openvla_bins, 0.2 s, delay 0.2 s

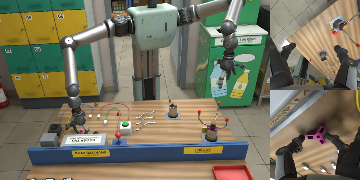R -337 270 1488, 5 86 51, -86 -22 46, 53, tips 0 -36 145, 23 102 129, 0 34 147, -23 100 132. L 526 -52 1391, 6 86 51, -63 43 -65, 103, tips 0 62 146, 23 -103 129, 0 -59 147, -23 -103 129. Base. Camera 996, -5 -86 -51

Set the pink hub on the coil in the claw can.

128 128 128 128 128 128 75 128 131 128 128 128 128 128 125 128 128 128 128 128 128 128 128 128 128 157 128 125 127 128 128 128 128 133 124 128 128 128 128 128 128
